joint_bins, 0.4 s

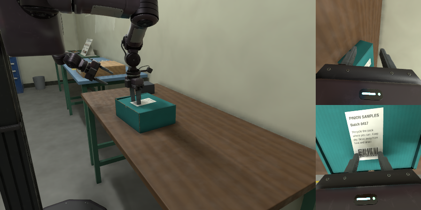R joints 85 10 -113 88 -66 -7 -16, 439 -1 113, 5 0 -100, 7 -100 0, 49. L joints -22 90 -50 133 42 -19 -36, 384 262 186, 83 -23 -50, 48 -14 86, 60. Torso joints 845. Base. Camera 32 -950 446, 46 82 -33, 87 -49 0

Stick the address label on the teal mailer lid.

125 126 126 123 130 128 126 101 128 128 128 128 128 128 128 140 128 128 128 128
